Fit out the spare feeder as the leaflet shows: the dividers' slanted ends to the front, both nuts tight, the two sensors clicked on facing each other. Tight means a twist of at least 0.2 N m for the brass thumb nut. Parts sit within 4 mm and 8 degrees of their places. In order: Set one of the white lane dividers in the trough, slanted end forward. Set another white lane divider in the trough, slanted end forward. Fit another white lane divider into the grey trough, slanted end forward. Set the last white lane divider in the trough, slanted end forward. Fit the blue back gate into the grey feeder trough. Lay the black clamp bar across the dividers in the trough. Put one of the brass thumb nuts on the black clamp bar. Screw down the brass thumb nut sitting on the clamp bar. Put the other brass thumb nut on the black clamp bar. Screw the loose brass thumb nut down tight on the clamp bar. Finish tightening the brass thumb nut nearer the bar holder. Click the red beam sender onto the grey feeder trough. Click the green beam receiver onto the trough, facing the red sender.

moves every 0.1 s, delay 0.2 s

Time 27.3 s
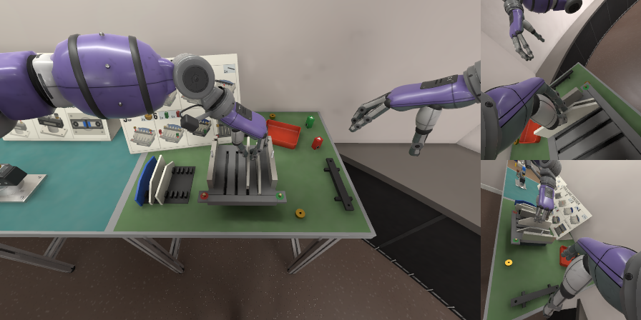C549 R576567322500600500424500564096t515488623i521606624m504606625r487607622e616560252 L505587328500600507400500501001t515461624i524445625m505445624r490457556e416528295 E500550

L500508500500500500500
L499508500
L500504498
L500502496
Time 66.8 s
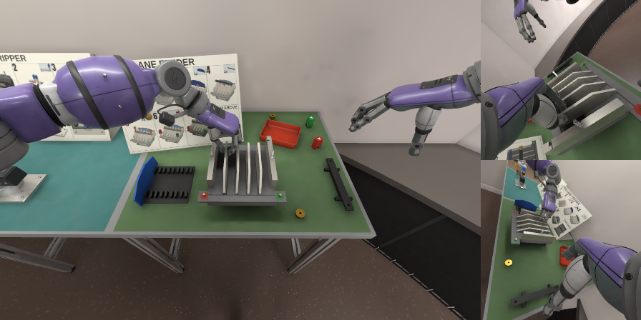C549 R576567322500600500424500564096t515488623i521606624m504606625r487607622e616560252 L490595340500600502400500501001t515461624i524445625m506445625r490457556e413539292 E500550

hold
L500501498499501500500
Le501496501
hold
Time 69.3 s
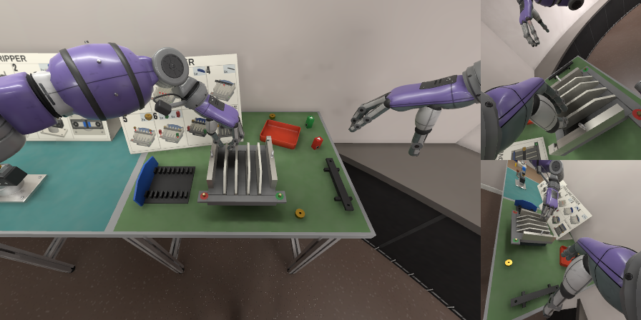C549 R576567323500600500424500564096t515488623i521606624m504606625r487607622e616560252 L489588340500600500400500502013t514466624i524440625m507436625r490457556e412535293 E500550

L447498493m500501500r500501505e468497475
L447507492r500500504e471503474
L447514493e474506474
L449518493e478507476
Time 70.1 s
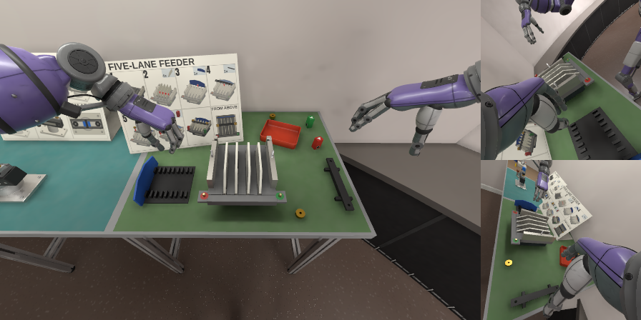C549 R576567322500600500424500564096t515488623i521606624m504606625r487607622e616560252 L451587334500600500400500501014t515468624i524439625m506438625r490460566e391535273 E500550

L466526495
L478522497
L490512499
L497503500
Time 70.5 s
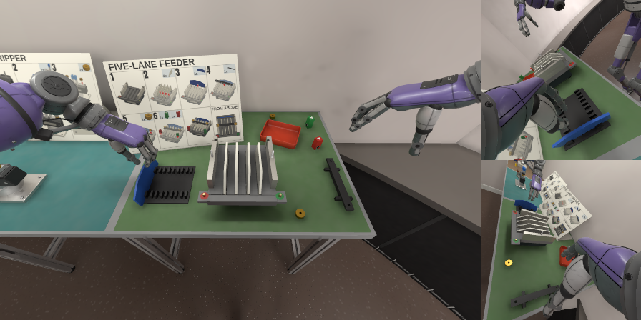C549 R576567322500600500424500564096t515488623i521606624m504606625r487607622e616560252 L430600331500600500400500500014t515468624i524439625m506438625r490460566e386538266 E500550

hold
hold
L499507500
L497514500
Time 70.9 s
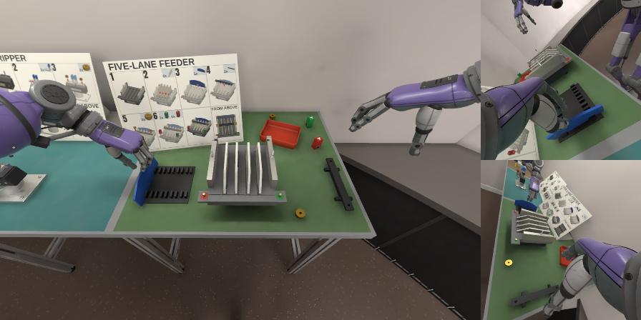C549 R576567322500600500424500564096t515488623i521606624m504606625r487607622e616560252 L427603331500600500400500500014t515468624i524439625m506438625r490460566e386539266 E500550

L497517499
L498516500
L500513500
L500509500
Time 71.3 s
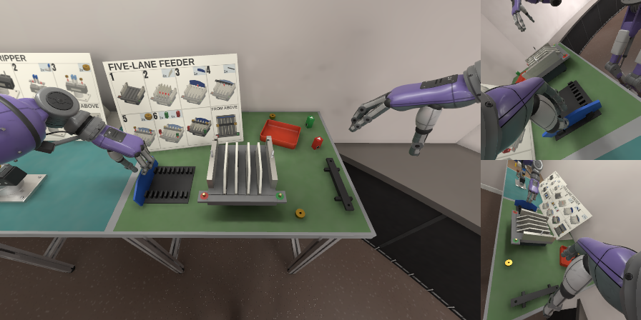C549 R576567322500600500424500564096t515488623i521606624m504606625r487607622e616560252 L427608331500600500400500500014t515468624i524439625m506438625r490460566e387541266 E500550

L500505500
hold
hold
Lt500497500i500502500m500503500
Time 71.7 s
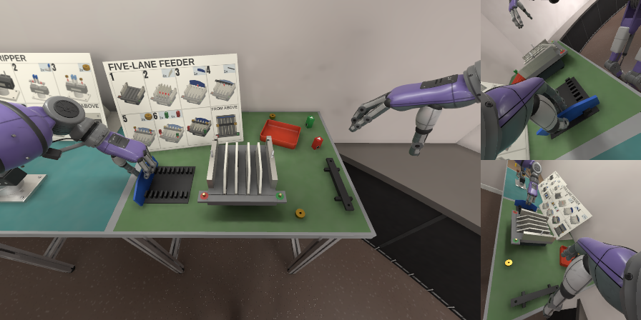C549 R576567322500600500424500564096t515488623i521606624m504606625r487607622e616560252 L426612331500600500400500500014t515468624i524439625m506438625r490460566e387543267 E500550

Lt500495500i500504500m500505500
Lm500505500
Lt500495500i500504500m500505500
Lt500496500i500504500m500505500
Lt500501500i500504501m500501500
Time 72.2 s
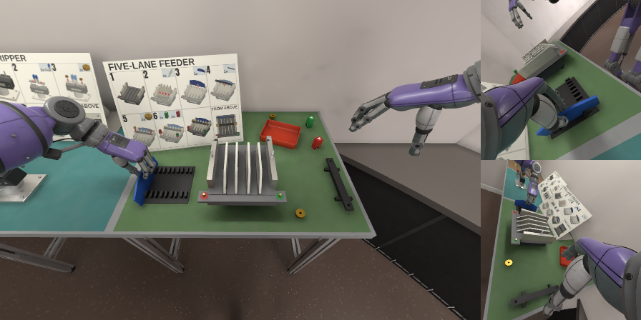C549 R576567322500600500424500564096t515488623i521606624m504606625r487607622e616560252 L426612331500600500400500500006t515464624i524443625m506443626r490460566e387543267 E500550

Lt500498499i499500500m500502499
Lt501490496i498503498m499505497r500500499
Lt502481493i498506496m499509495r500500497
Lt502478491i498510496m499511494
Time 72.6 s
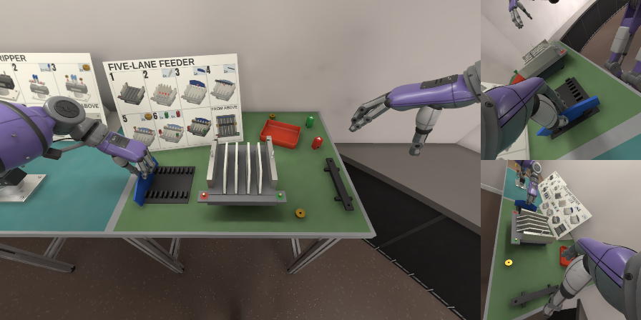C549 R576567322500600500424500564096t515488623i521606624m504606625r487607622e616560252 L427612331500600500400500500004t515463625i524444626m507444626r490460566e387543267 E500550

Lr500500497
Lt502480492r500500497
hold
Lr500500497
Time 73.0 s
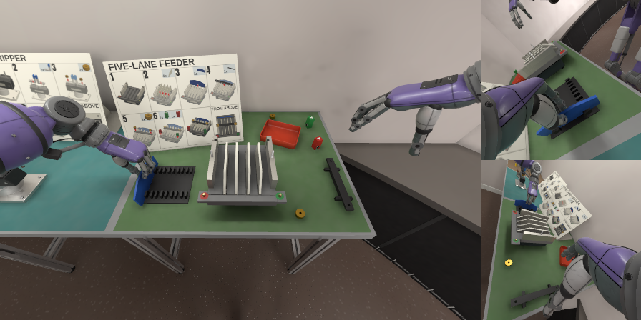C549 R576567322500600500424500564096t515488623i521606624m504606625r487607622e616560252 L426612331500600500400500500001t515461624i523445625m507445625r490460562e387543267 E500550

hold
Lr500499497
hold
L500499500
L500489500r500499498
L500476500500499500500
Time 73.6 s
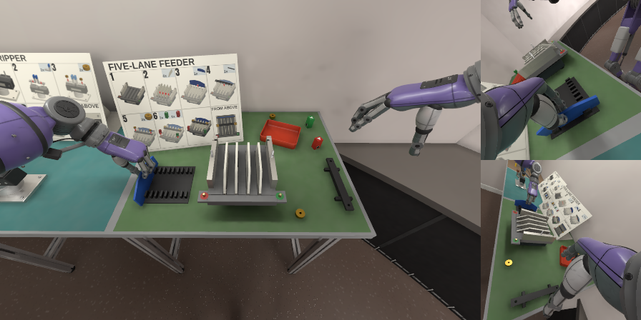C549 R576567322500600500424500564096t515488623i521606624m504606625r487607622e616560252 L426612331500600500400500500001t515461624i523445625m507445625r490459558e387543267 E500550

L502466501500493500500e493483493
L507459502499485500500
L518453504499478500500
L529452507499474500500
